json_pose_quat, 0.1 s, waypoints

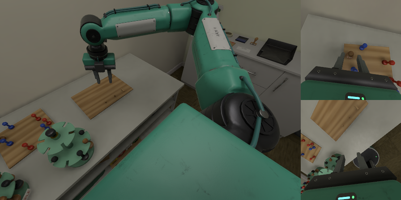R 545 -208 306, 7 8 -99, -55 -83 -11, 39. L 852 335 106, 57 2 -82, 3 -100 0, 40. Base. Camera 110 -55 676, 44 -45 -78, -71 -70 0
{"right": {"position": [0.545, -0.208, 0.306], "rotation": [0.050, -0.955, 0.291, -0.022], "gripper": 0.039}, "left": {"position": [0.852, 0.335, 0.106], "rotation": [0.003, -0.954, -0.016, -0.301], "gripper": 0.040}, "base": [0.000, 0.000, 0.000]}

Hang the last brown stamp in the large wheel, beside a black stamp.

{"right": {"rotation": [0.049, -0.954, 0.294, -0.021]}, "left": {"position": [0.867, 0.335, 0.081], "rotation": [0.002, -0.953, -0.012, -0.302]}}
